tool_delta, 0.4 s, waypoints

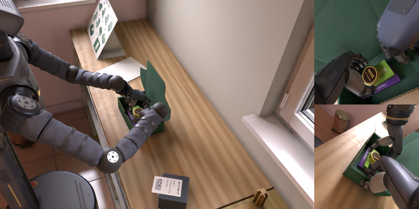R -18 1061 965, 0 100 0, -45 1 89, 7, tips 15 34 124, 21 56 126, 4 56 125, -12 55 122, -28 53 109. L -52 1061 1082, 0 100 0, -91 0 -42, 64, tips 15 -7 124, 22 -87 126, 4 -86 125, -13 -86 121, -27 -89 109. Base. Camera 1945, 3 69 73, 100 -4 0

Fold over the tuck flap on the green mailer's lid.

R500500500500500500493t501511497i499495498m500499499r500499500l501499499 L500504486500500500481t500486500i499511499m500512500r500512500l500510500 B500500500
